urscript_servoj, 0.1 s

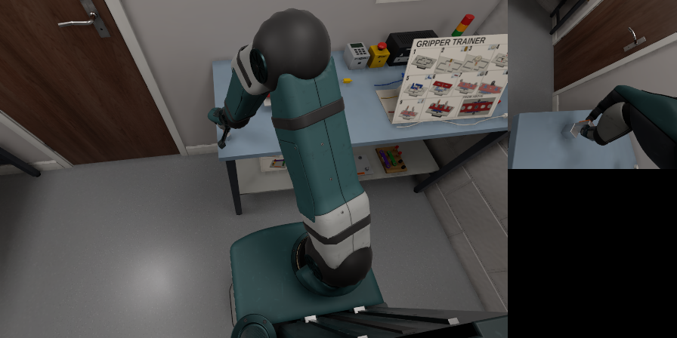R joints -20 34 119 -16 -27, 575 183 63, 23 -20 -95, 76 65 4, 1, tips 15 34 124, 16 55 125, 6 44 64. Torso joints 597. Base. Camera 5 163 751, 48 -8 -87, -15 -99 0
servoj([-0.3445, 0.5985, 2.0727, -0.2742, -0.4627])
rq_move(252)
set_thumb([0.015, 0.034, 0.124])
set_index([0.016, 0.055, 0.125])
set_middle([0.006, 0.044, 0.064])
set_torso([0.597])
set_base([0.000, 0.000, 0.0000])

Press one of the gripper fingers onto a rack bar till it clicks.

servoj([-0.3540, 0.6045, 2.0986, -0.3440, -0.5739])
rq_move(255)
set_thumb([0.017, 0.043, 0.121])
set_index([0.018, 0.047, 0.122])
set_middle([0.006, 0.045, 0.063])
set_base([0.000, 0.000, -0.0002])
